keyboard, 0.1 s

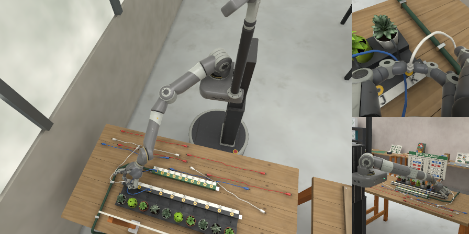R -465 1476 367, -58 66 -47, -63 0 78, 7, tips 0 -17 157, 30 95 176, 0 13 159, -30 95 177. Base. Camera 1547, -8 86 50, 100 9 0

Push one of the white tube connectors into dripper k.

> f2 x7
